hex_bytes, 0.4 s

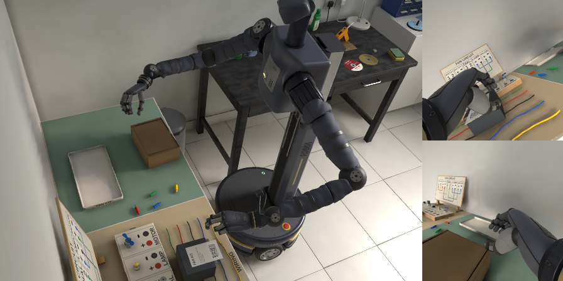R -242 1214 1337, 4 68 -73, -70 -50 -51, 30, tips 15 24 125, 21 69 125, 4 70 125, -13 70 122, -28 72 109. L 105 1257 799, -68 73 0, 72 67 18, 30, tips 15 -24 124, 24 -69 125, 6 -69 125, -10 -41 66, -22 -39 60. Base. Camera 1366, 6 71 70, 100 -8 0

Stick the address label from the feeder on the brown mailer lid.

800800800800800800AF7800800800800800800800800800800800800800800800528A747028D4592728B08800800800800800800800800800800800800800800800800800800
